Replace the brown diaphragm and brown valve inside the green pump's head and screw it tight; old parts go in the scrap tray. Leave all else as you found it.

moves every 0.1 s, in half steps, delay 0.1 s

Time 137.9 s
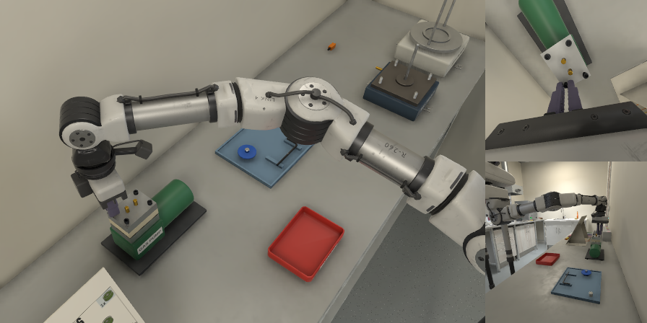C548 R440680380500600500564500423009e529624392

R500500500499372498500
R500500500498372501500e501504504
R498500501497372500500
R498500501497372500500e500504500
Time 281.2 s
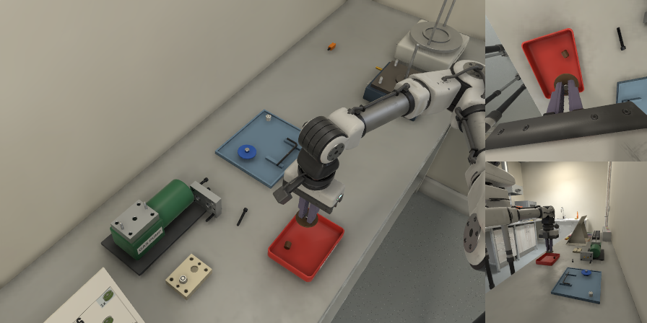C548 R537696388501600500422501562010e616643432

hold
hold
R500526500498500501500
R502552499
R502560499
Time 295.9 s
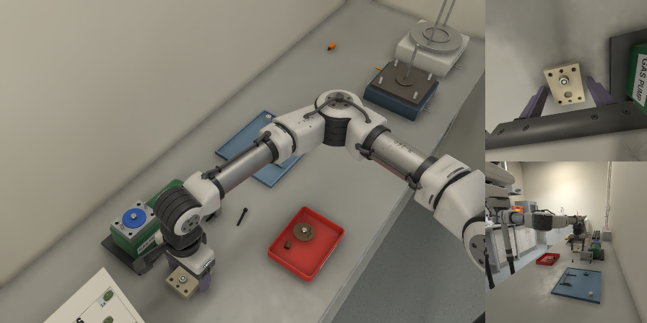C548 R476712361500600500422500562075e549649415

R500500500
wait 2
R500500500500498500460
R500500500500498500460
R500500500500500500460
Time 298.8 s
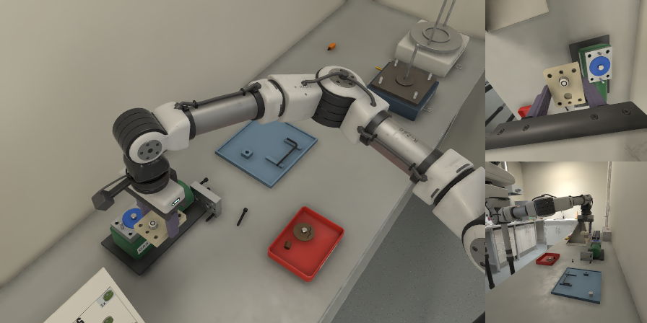C548 R462676372501600500421501562058e543632410

R430502551e463500460
R457502532e476496473
Re491496489
hold
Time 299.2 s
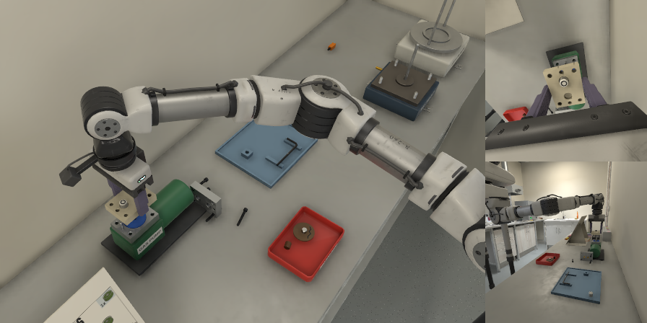C548 R448676382501600500422501562058e535631402

hold
hold
hold
hold
R498514501
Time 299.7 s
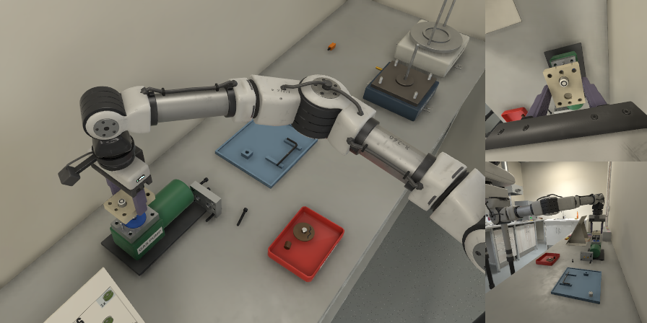C548 R448677382500600500421500562058e535631402

R500526503498500501500
R500532503
R500526500
R499518498
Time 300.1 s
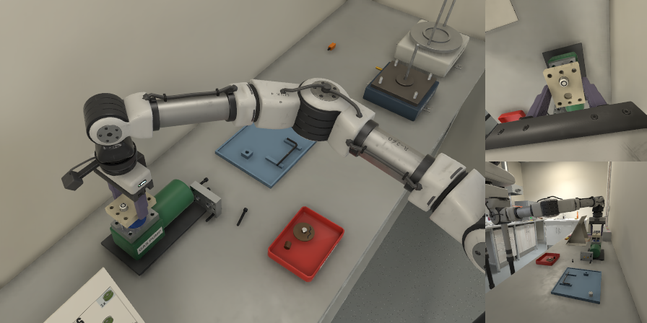C548 R448681383499600500421500562058e536633403

R500514500
R500510500
R500510500
R500510500
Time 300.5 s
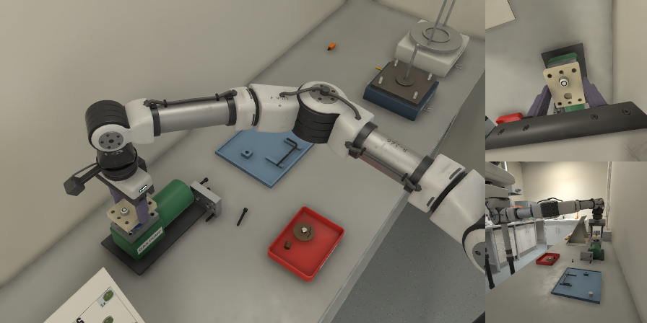C548 R448684382499600500421500562058e536635403

R500510500
hold
hold
hold
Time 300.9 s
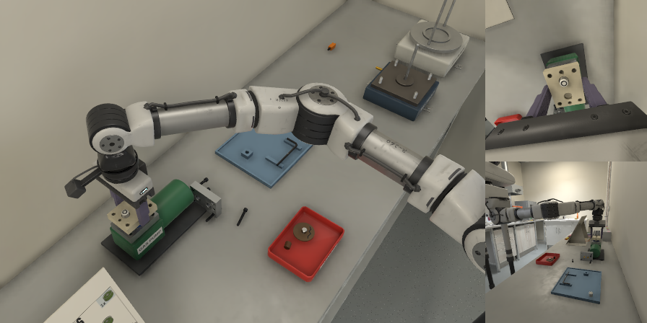C548 R448686382499600500422500562058e536636403

R500506500
R500510500
R500514500
R500512500
R500512500
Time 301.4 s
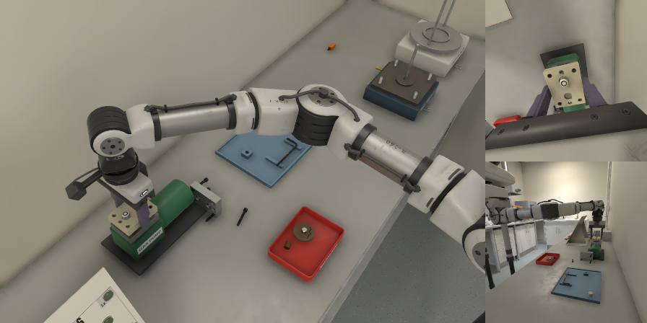C548 R448687382499600500422500562058e536637403

R500510500
R500508500
R500508500
hold
hold
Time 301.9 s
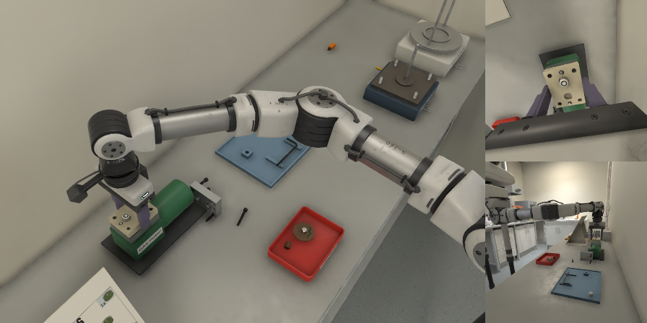C548 R448689382499600500422500562058e536638403

R500508500499500498517
R500506500
hold
R500504500
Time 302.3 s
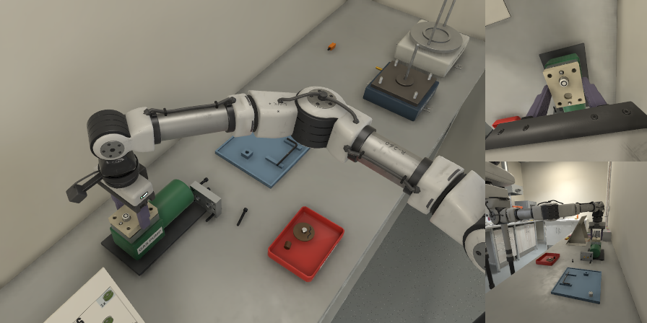C548 R448689382500600500422500562058e536638403

hold
R500500500
hold
R500496500
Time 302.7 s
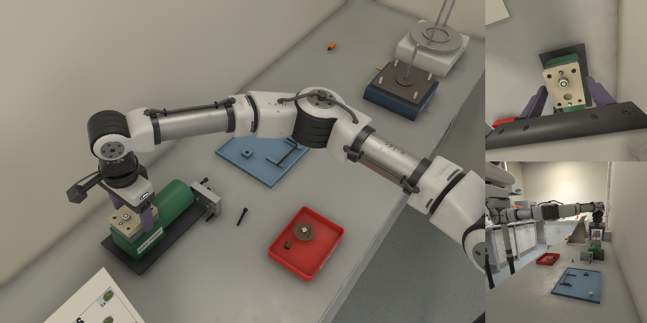C548 R448689382500600500422500562075e536638403

R500496500
R500492500
R500484500
R500476500
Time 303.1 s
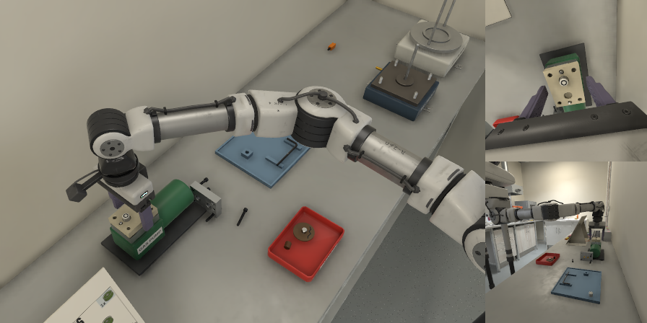C548 R448688383500600500422500562075e536638403

R500466500e497476497
R504462505
R521468529
R544484557
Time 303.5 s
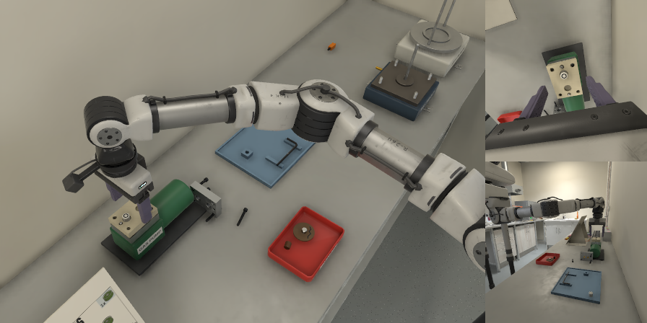C548 R449681383500600500421500562075e536634403

R559494583e567498561
R568498591e577498564
R571500595e582500560
R571500595e575504552
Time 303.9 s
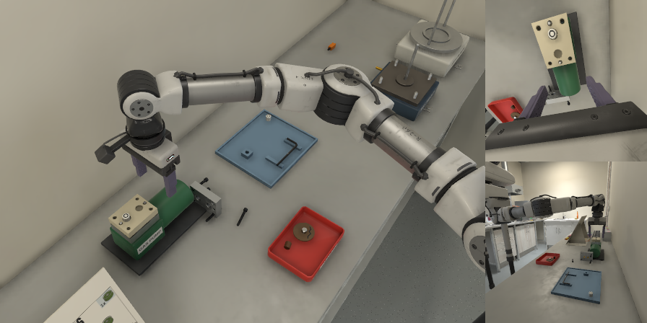C548 R461680399500600500422500562075e547633413

R569500596e579504547
R570500597e574500541
R572502596e576502537
R571502595e573502531
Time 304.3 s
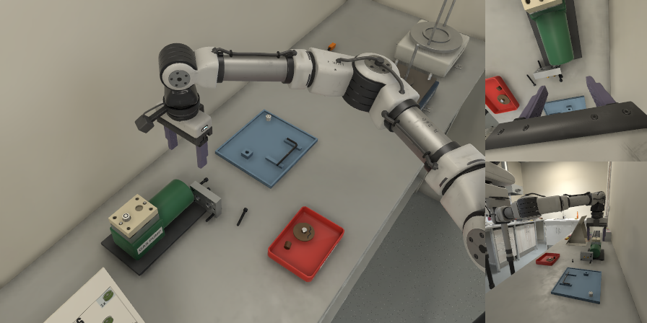C548 R475680419500600500421500562075e563634423

R571500595e568506527
R571502595e564504523
R571500595e566502519
R571502595500500500500e561500515
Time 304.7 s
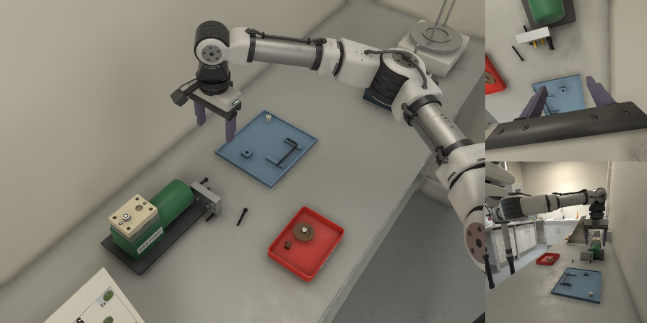C548 R489680438500600500421500562075e577635429

R571500595e558502512
R572500596e552500510
R571500595e545502508
R571502595e538498506
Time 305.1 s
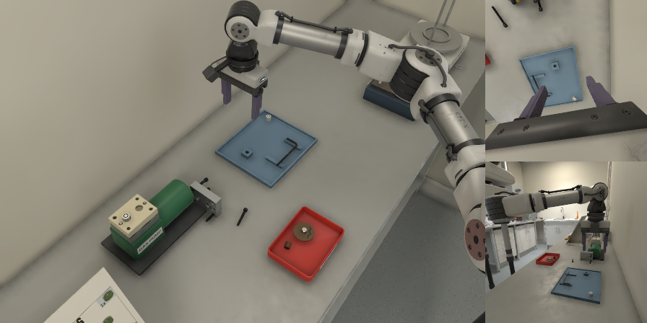C548 R504680457500600500421500562075e588635432

R568510594e534504504
R565522591500502500500e530508502
R553554573
R538582551500500500500
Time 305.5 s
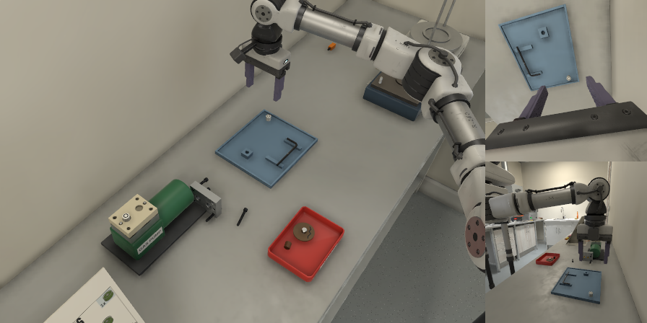C548 R517683476500600499422500562075e595636433

R521592527
R509582511
R500550500
hold
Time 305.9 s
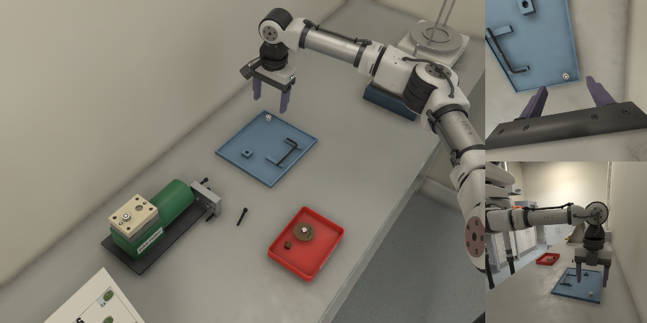C548 R521700481500600499422500562075e598645433

R499500498
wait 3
R500500500
hold
hold
R500520500500500500460e500502500
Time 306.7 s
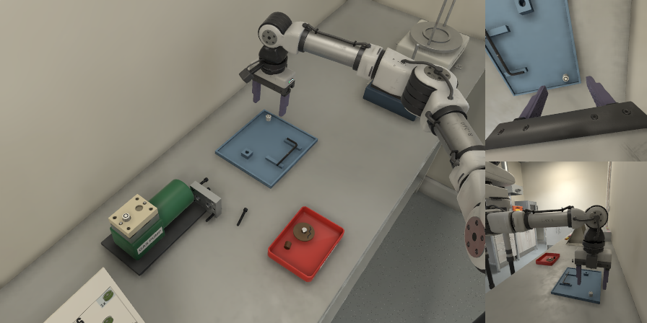C548 R521701481500600500422500562075e598646433

R500538497500500500460
R500546497500500500460
R500536497500500500460
R500520500502500499469
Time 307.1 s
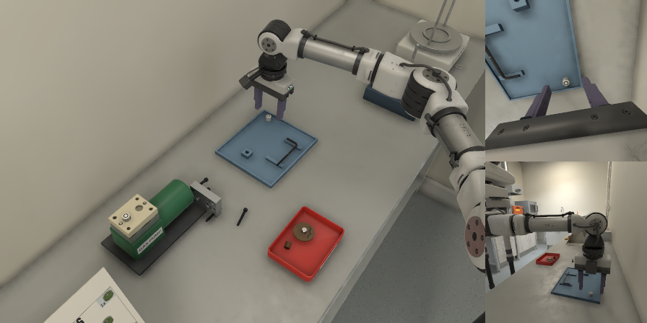C548 R521707480500600500422500562053e598648433

hold
R500500500500500500500
hold
hold
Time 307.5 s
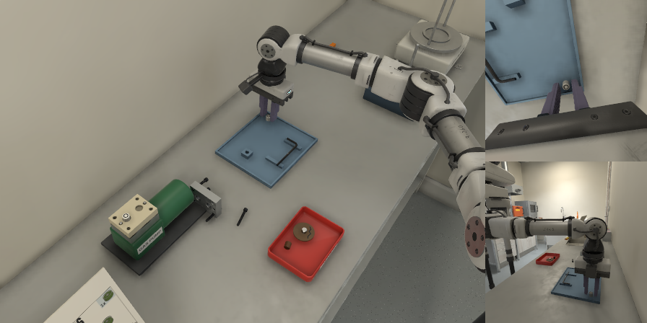C548 R521710480500600500422500562022e598649433

hold
R500500500500500500478
hold
hold
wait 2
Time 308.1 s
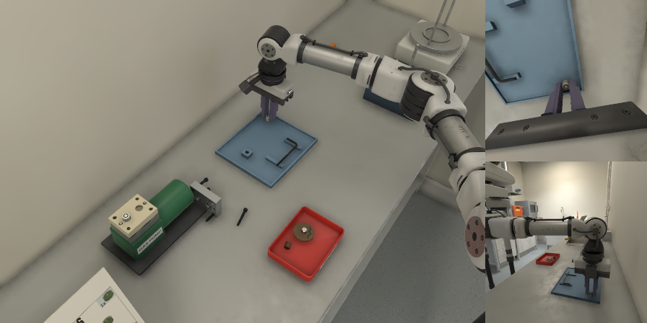C548 R521709480500600500422500562013e598649433

hold
R500482500
R500450500
R498416501e501454502
R500394500e498444501
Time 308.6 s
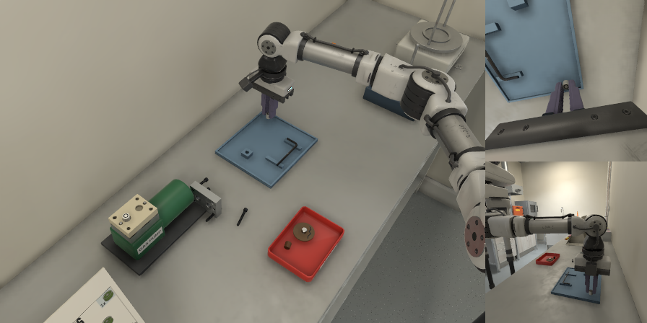C548 R521706480500600500422500562012e598648433

R492390491e490442500
R480392475e488446497
R464414452e482458497
R446442430e476472496
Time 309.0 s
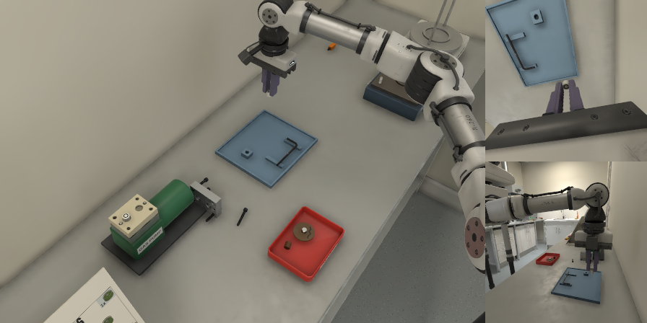C548 R520684478500600500422500562012e597637433

R437476415e469490497
R429492408e468498495
R429498405e462500494
R431500404e458498493
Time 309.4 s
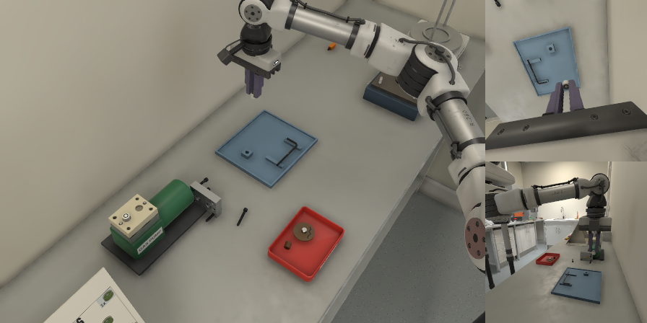C548 R508676463500600500422500562012e591633432

R429500405e448498490
R429500405e449498487
R429500405e442500485
R431500407e439498482
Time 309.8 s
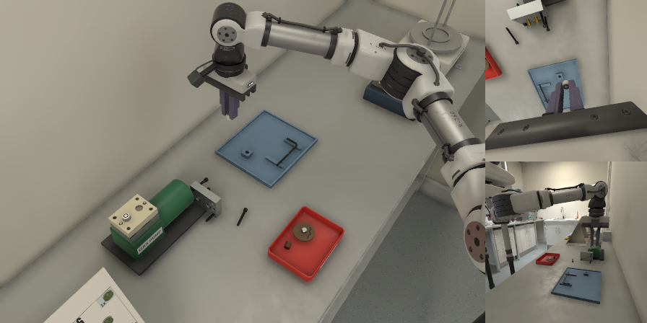C548 R493677443500600500422500562012e582633430

R431500407500500500500e434500479
R429500405e433500474
R429500405e429500469
R429502405e427494464
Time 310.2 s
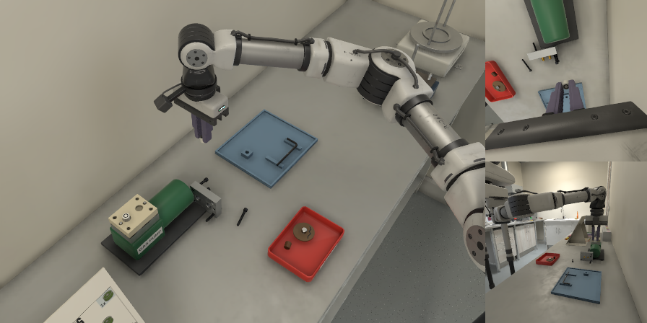C548 R479676424500600500422500562012e568632426

R431500407
R431500407
R431500407
R429500405e427498444
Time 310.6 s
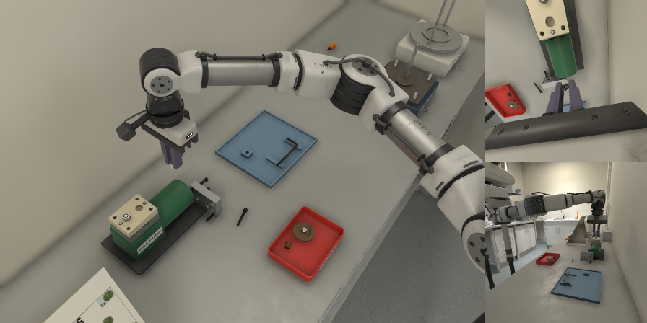C548 R465676405500600500422501562012e553632418

R437506415501500502500e436496446
R449518430e451500455
R468522457
R484514480
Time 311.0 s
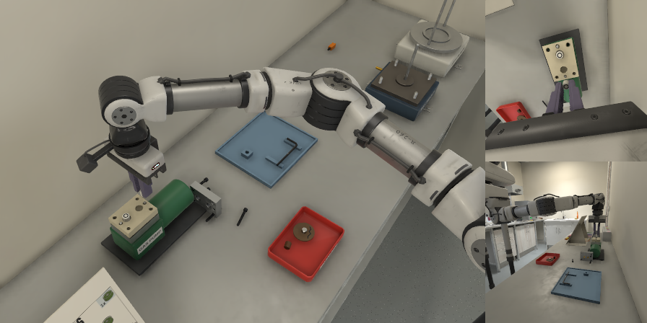C548 R453678388500600500422500562012e540632407

hold
hold
hold
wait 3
R500508500
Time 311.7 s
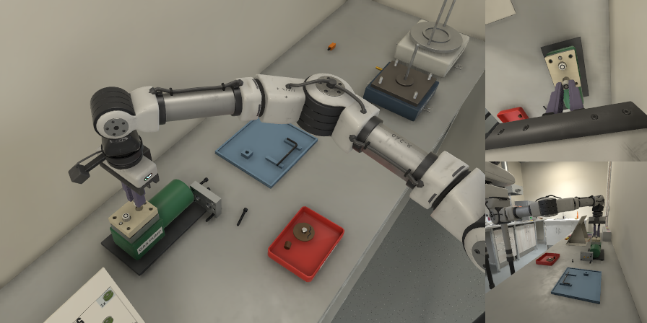C548 R450680386500600500422500562012e538632405

R499516498
R499518498
R500514500
R500510500
